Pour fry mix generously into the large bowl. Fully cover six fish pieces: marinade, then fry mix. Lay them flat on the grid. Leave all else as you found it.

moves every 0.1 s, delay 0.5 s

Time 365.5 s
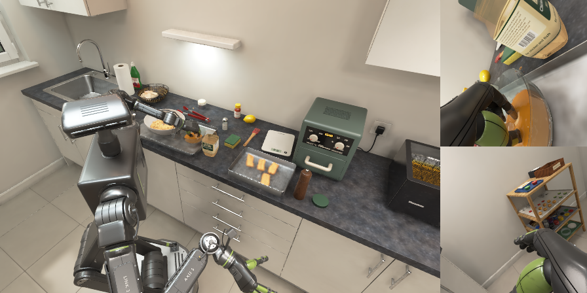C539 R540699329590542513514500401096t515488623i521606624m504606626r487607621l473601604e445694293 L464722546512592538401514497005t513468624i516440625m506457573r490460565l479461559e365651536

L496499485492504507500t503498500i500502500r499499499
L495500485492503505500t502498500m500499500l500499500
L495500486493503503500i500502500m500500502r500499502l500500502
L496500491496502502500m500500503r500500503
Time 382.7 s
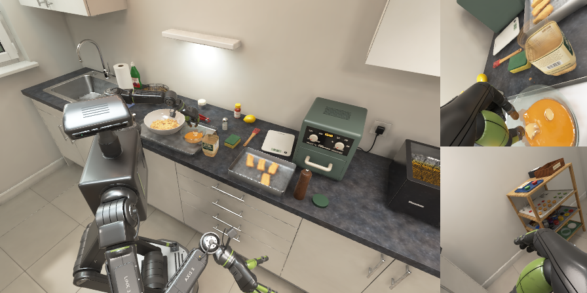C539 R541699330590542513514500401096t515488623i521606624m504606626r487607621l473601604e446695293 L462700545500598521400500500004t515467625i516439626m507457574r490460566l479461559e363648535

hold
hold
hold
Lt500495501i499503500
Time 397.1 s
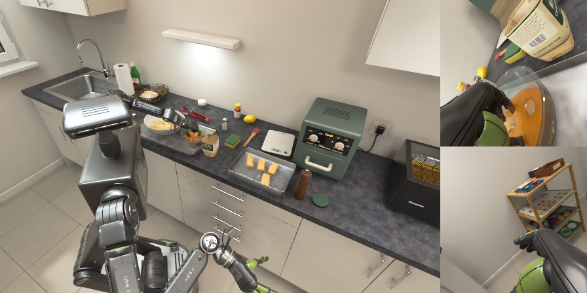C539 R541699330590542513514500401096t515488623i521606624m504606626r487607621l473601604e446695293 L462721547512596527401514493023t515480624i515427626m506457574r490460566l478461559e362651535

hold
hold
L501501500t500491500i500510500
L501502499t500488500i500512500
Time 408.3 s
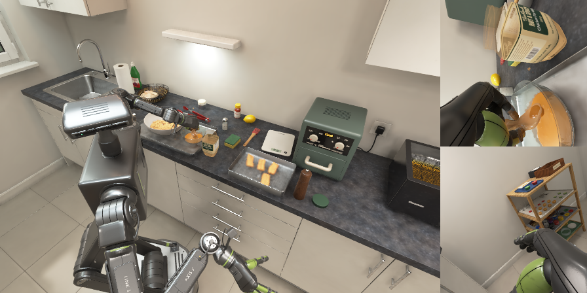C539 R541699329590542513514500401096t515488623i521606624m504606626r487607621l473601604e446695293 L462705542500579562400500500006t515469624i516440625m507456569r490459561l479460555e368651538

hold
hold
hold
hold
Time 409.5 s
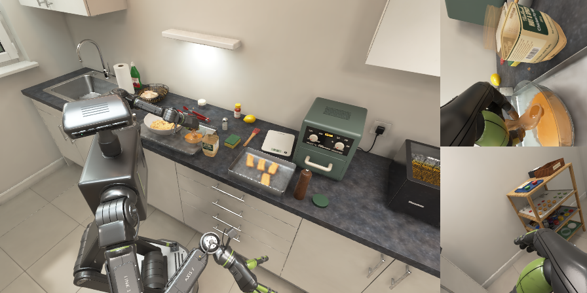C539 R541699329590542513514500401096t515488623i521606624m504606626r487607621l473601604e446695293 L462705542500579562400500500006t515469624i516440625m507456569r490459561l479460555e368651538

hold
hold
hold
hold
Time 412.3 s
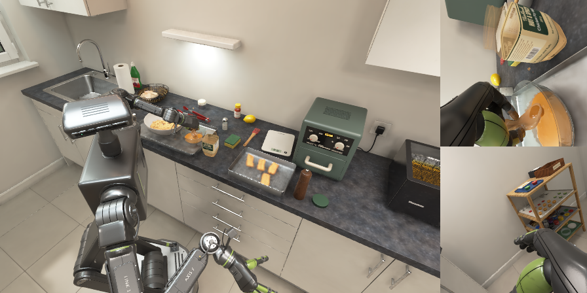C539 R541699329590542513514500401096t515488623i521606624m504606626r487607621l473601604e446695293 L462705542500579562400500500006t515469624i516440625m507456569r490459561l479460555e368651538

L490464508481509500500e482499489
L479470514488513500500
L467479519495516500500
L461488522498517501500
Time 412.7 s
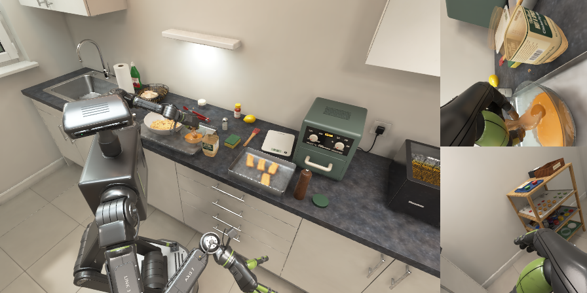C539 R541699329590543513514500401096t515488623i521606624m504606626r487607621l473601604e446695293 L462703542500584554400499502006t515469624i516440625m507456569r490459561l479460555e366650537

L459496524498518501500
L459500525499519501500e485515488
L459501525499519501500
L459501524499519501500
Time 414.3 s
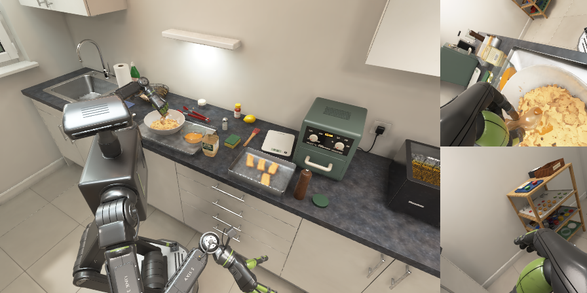C539 R540699330590542513514500401096t515488623i521606624m504606626r487607621l473601604e446695293 L413700573521596519432501573006t515469624i516440625m507456569r490459561l479460555e347659524

L511515509498500502500
L512509509i500502500
L511504509
L507502506i500498500m500500506r500501505l500501504
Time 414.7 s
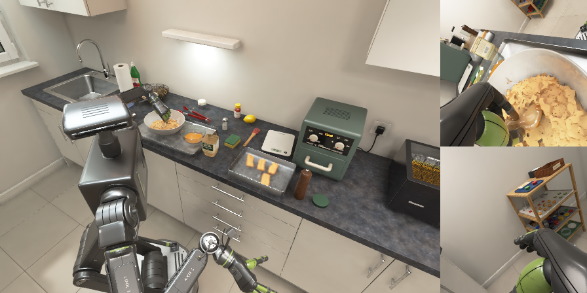C539 R540699330590542513514500401096t515488623i521606624m504606626r487607621l473601604e446695293 L414713576518597516432500574006t515469624i516440625m507456569r490459561l479460555e351661527

Lt500497500i500501500m500500503r500501503l500501502
Lm500500501r500500501l500500501
Lm500500497r500500498l500499498
Lr500500497
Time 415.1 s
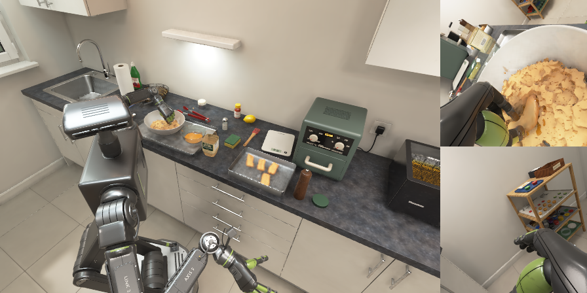C539 R540699330590542513514500401096t515488623i521606624m504606626r487607621l473601604e446695293 L418719579515598514432500574002t516466624i516443624m507457568r490459561l479460555e358662532

Lr499500498
Lt499499500
Lt499500500m500500501r500500501
Li500500501l501501501
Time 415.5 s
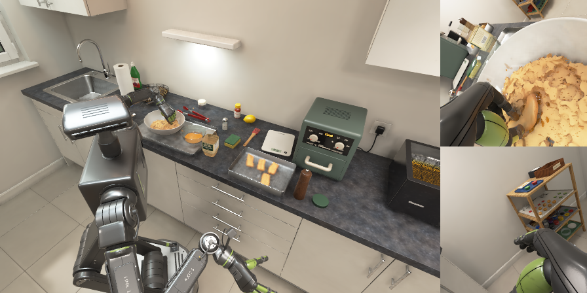C539 R540699329590542513514500401096t515488623i521606624m504606626r487607621l473601604e446695293 L420720581515598514432500574000t516465624i516442625m507457572r490460564l479461558e360661534

Lr500500502
Lt499501500i500499500m500500501
Lt499506501i499494500m500500502r500500502l500500501
Lt499513501i499487500r500500502l500500502
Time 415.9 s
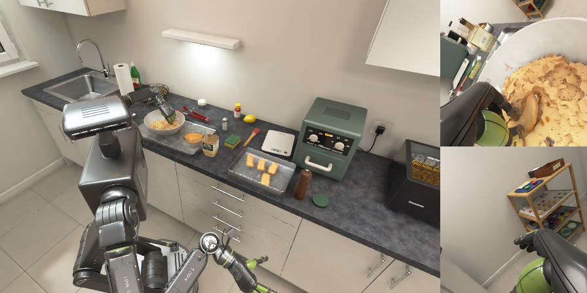C539 R540699329590542513514500401096t515488623i521606624m504606626r487607621l473601604e446695293 L420720581515598514432500574000t516465624i516443625m507457570r490460561l478460556e360661534

Lt499514500i499485500m499500502r500500502
Lt500513500i500488500m499500502r500500502l500500502
Lt500510499i500494500
Lt500507499i500498500m500500501
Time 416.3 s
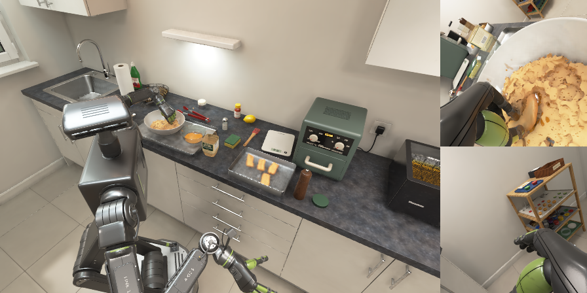C539 R540699329590542513514500401096t515488623i521606624m504606626r487607621l473601604e446695293 L420720581515598514432500574001t516466624i516442626m507457571r490460563l479461557e360661534

Lt500501500
L500496499t500498501
L500492499t500497501
L501488499t500498500
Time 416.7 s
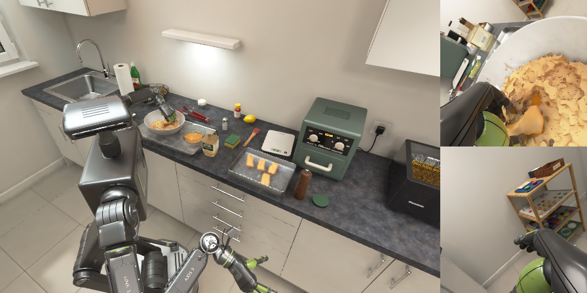C539 R540699330590542513514500401096t515488623i521606624m504606626r487607621l473601604e446695293 L420720581515598514432500574023t515480625i515426626m506457573r490460566l479461559e360661534

L502484500500501500500
L502483501500503500500
L503483502500504500500
L503485502500503500500
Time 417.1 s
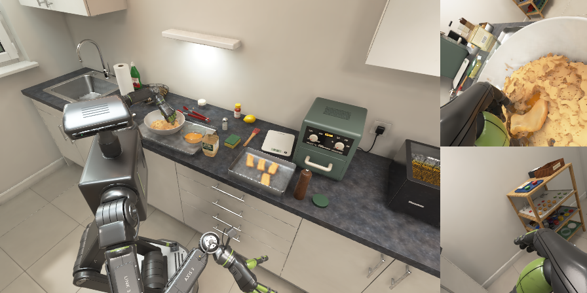C539 R540699330590542513514500401096t515488623i521606624m504606626r487607621l473601604e446695293 L420719581515598514432500573026t515482625i515426626m506457574r490460566l478461560e360661534

hold
hold
hold
hold
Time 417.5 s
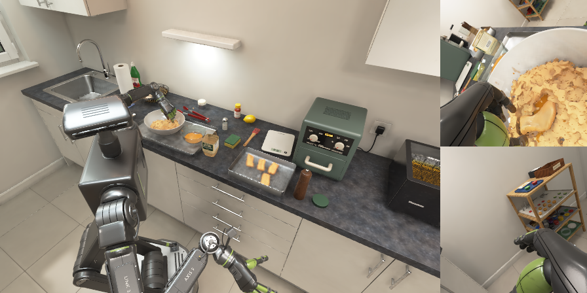C539 R540699330590542513514500401096t515488623i521606624m504606626r487607621l473601604e446695293 L420713582516598514434500575025t515481624i515425626m506457574r490460566l478461560e360660534

hold
L501498499
hold
hold
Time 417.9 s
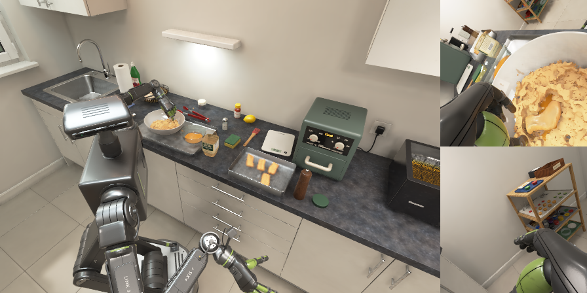C539 R540699330590542513514500401096t515488623i521606624m504606626r487607621l473601604e446695293 L421710582516598513436500577025t515481624i515425626m506457574r490460566l478461560e362660535

hold
hold
hold
L495507496501508500500
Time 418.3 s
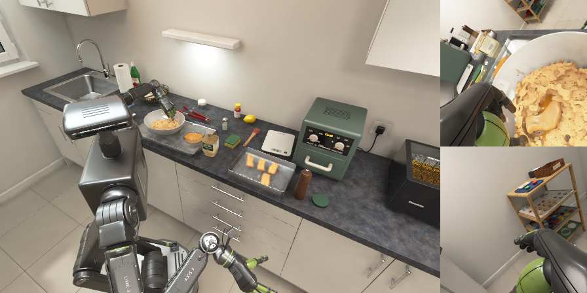C539 R540699330590542513514500401096t515488623i521606624m504606626r487607621l473601604e446695293 L421710582516598513436500577025t515481624i515425626m506457574r490460566l478461560e362660535

L491514493501516500500
L492517494500514500500
L496517496500508500500
L498516498
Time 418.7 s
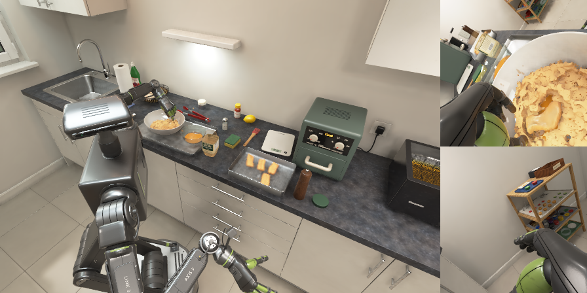C539 R540699330590542513514500401096t515488623i521606624m504606626r487607621l473601604e446695293 L421710582516598513436500577025t515481624i515425626m506457574r490460566l478461560e362660535

L500513499
L500507499
hold
L500500499
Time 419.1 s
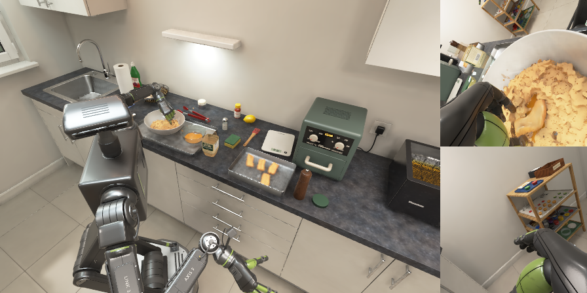C539 R540699330590542513514500401096t515488623i521606624m504606626r487607621l473601604e446695293 L418717580518598510450500587025t515481624i515425626m506457574r490460566l478461560e363660536

hold
hold
hold
Lt500494500i500508500
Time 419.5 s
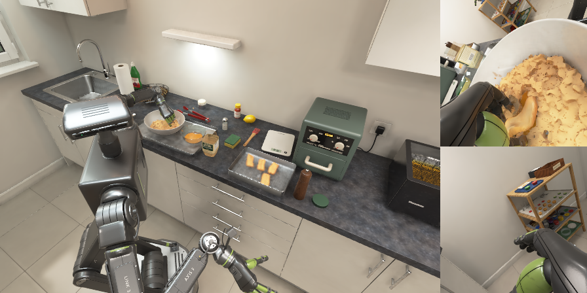C539 R540699330590542513514500401096t515488623i521606624m504606626r487607621l473601604e446695293 L418721580519598510451500587025t515481624i515426626m506457574r490460566l478461560e364661536

L500501500t500489500i500513500
Lt500489500i500513500
Lt500490500i500508499
Lt500496500i501506499
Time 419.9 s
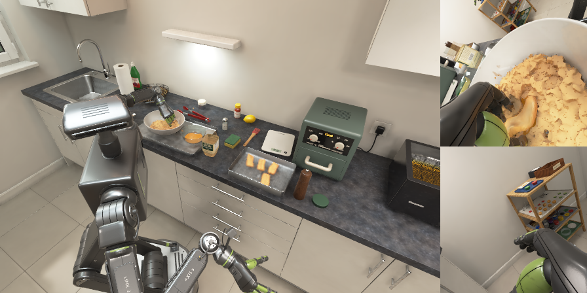C539 R540699330590542513514500401096t515488623i521606624m504606626r487607621l473601604e446695293 L418721580518598510451500587025t515481624i515425626m506457574r490460566l478461560e364661536

Lt500496500
Lt501498499i501507499m500500499r500500499l500500499
Lm500500498r500500498l501500498
Lt501498499i501508499r500500497
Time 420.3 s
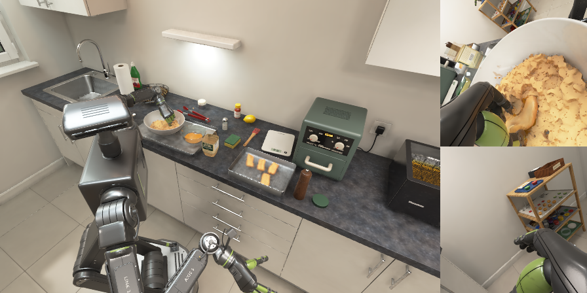C539 R540699329590542513514500401096t515488623i521606624m504606626r487607621l473601604e446695293 L418721580519598510451500587011t515472624i515434626m506457574r490460566l478461560e364661536

Lm500500498l500500498
hold
L500502501t500497499i501507498m500500498
Lr500499499
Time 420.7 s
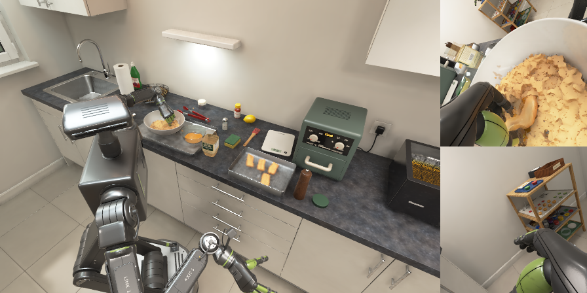C539 R540699329590542513514500401096t515488623i521606624m504606626r487607621l473601604e446695293 L418721580519598510451500587009t515470625i515435626m506457574r490460566l478461560e364661536

hold
hold
L500497501500500501500
L500492501499500502500
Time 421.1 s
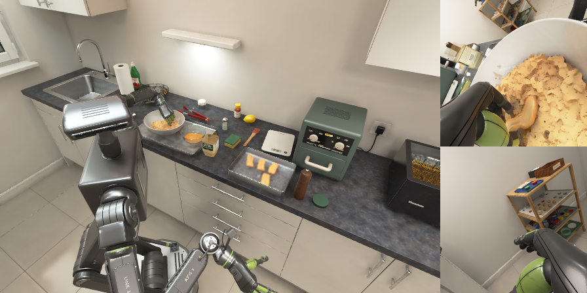C539 R540699329590542513514500401096t515488623i521606624m504606626r487607621l473601604e446695293 L418721579519598510451500587009t515470624i515436627m506457571r490460563l478461557e364661536

L502486501499500503500
L502483500499500503500
L505476500498500503500
L508468500497500504500
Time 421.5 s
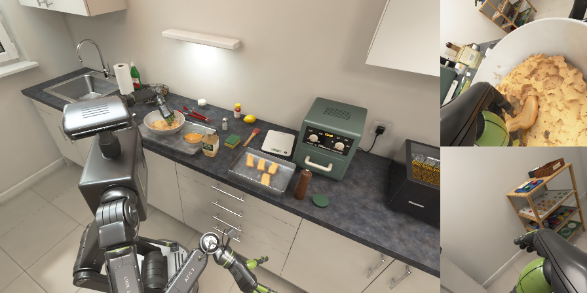C539 R540699329590542513514500401096t515488623i521606624m504606626r487607621l473601604e446695293 L418721579519598510451500587008t515470624i515438626m506457570r490459562l478461557e364661536

L509464500498500504500
L508465500
L507474500501500498500
L507485500504500494500
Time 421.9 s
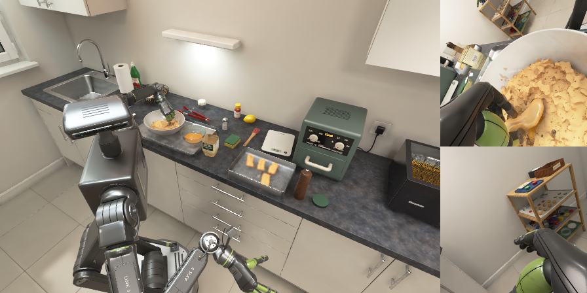C539 R540699330590542513514500401096t515488623i521606624m504606626r487607621l473601604e446695293 L418715580515599508451500587008t515470624i516438626m506457570r490459562l478461557e366660537

L504495499506500491500
L499503498506500489500
L493510496505500490500
L489514493505500491500e476513486
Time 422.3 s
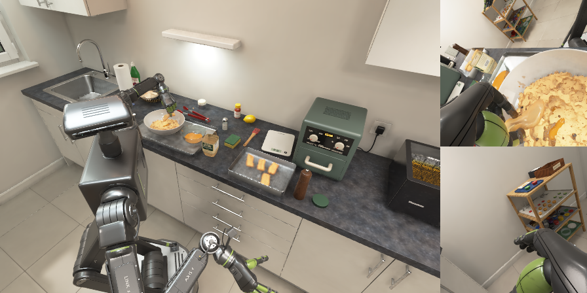C539 R541699330590542513514500401096t515488623i521606624m504606626r487607621l473601604e446695293 L422701580511599506451500587008t515470624i516438626m506457570r490459562l478461557e370658539

L485517490504500493500
L481518488
L477518487
L476519486499500501500
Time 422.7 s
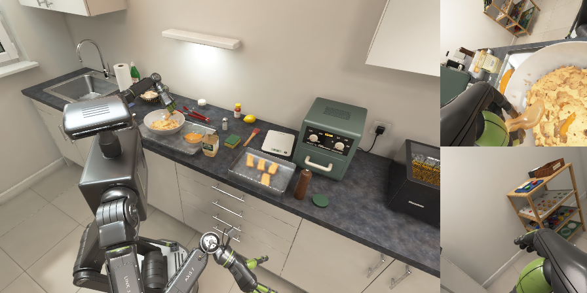C539 R540699330590542513514500401096t515488623i521606624m504606626r487607621l473601604e446695293 L423700580525596514451500587008t515470624i516438626m506457570r490459562l478461557e365659536

L477518487498500503500
L480515488497500506500
L486512491496500507500
L491510494496500507500
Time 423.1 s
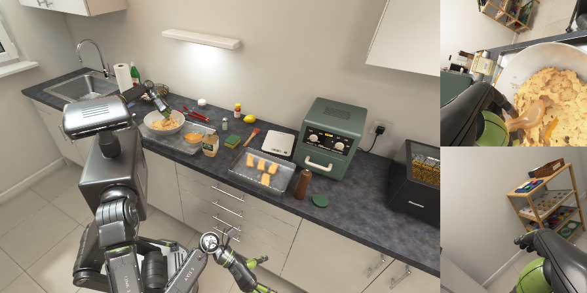C539 R540699330590542513514500401096t515488623i521606624m504606626r487607621l473601604e446695293 L416708576532593518452500587008t515470624i516438626m506457570r490459562l478461557e354664530

L497508498497500506500
L502507500498500505500
L503505500498500503500
L501501500
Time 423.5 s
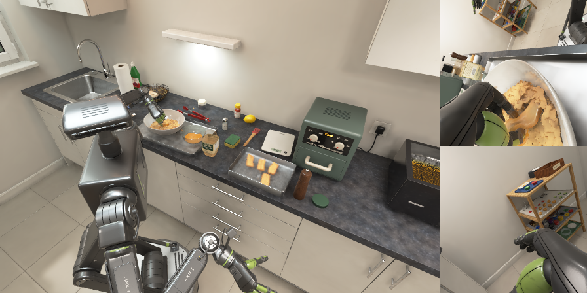C539 R540699330590542513514500401096t515488623i521606624m504606626r487607621l473601604e446695293 L406716571527595515451500587008t515470624i516438626m506457570r490459562l478461557e348665524

hold
hold
hold
hold
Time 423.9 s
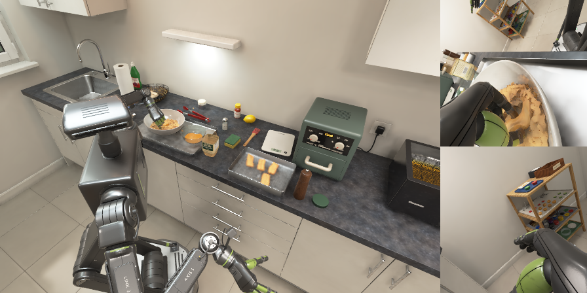C539 R540699330590542513514500401096t515488623i521606624m504606626r487607621l473601604e446695293 L404720570519598511452500587008t515470624i516438626m506457570r490459562l478461557e349664526

hold
hold
hold
L501493499499500503500
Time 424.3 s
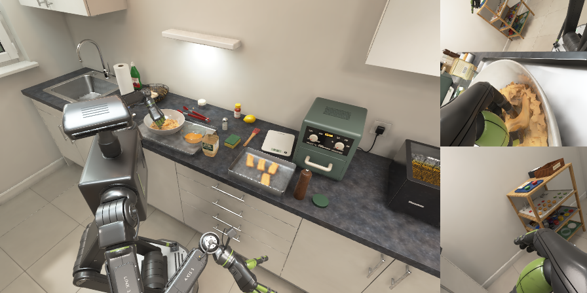C539 R540699330590542513514500401096t515488623i521606624m504606626r487607621l473601604e446695293 L404720570518598510451500587008t515470624i516438626m506457570r490459562l478461557e350664526

L500486499497500505500t500497500i500503499m500500501r500500501l501500500
L498482498496500507500t500498500i500501499m500500502r500500502l501500502
L496481497496500508500i500499500
L494482495495501509500m500500502r500500502l500500502
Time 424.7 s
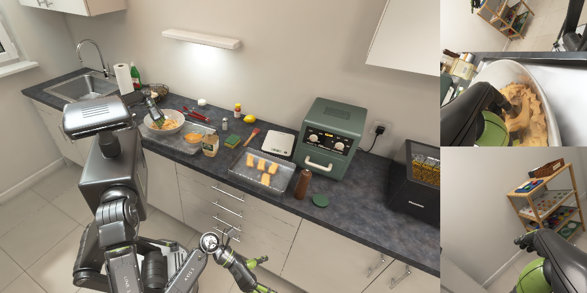C539 R540699330590542513514500401096t515488623i521606624m504606626r487607621l473601604e446695293 L404720570518598510451500587008t515470624i516438626m506457570r490459562l478461557e350664526

L490484494495500509500m500500502
L486487492496500507500i500502499m500500502r500501501l500500501e497488499
L484490490497500505500t500497500i500503499r500501501e494487495
L484494490e490489491
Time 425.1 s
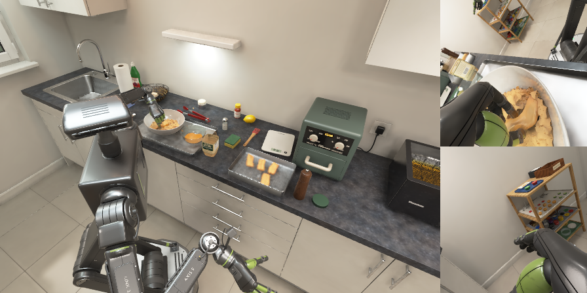C539 R540699330590542513514500401096t515488623i521606624m504606626r487607621l473601604e446695293 L403714569510599506451500587009t515471624i515437626m506457571r490459564l479461558e351661528

L486496491i500503499
L494491496t500497499i500504499m500500499r500500499l500500499e495493495
L505485502500498500500e503488502
L518487510502496497500t500501500i500499501m500500501r499500500l501500500e509493508
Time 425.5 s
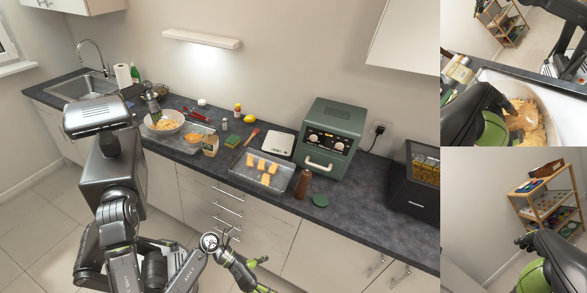C539 R540699330590542513514500401096t515488623i521606624m504606626r487607621l473601604e446695293 L397708566499600499452500588009t515470624i515436626m506457574r490459565l479461559e352657528

L527492517504495493500m500500501r500500501l500500501
L531495522507495490500r500500501
L532497524509495486500
L530500524511494484500
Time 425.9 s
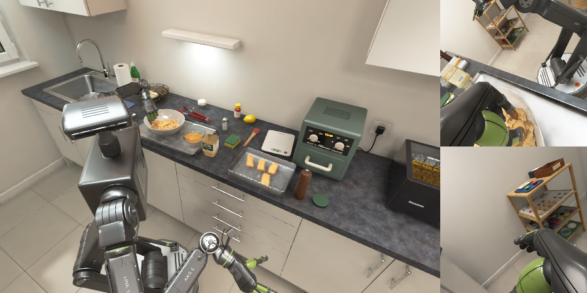C539 R540698329590542513514500401096t515488623i521606624m504606626r487607621l473601604e446695293 L393704564498600499451500587005t515467624i515439625m506457574r490460565l479461559e348653525

Re500499500 L527502523512495484500e500516501
L521505518513497484500
L514509511513499484500
L504512502511499485500
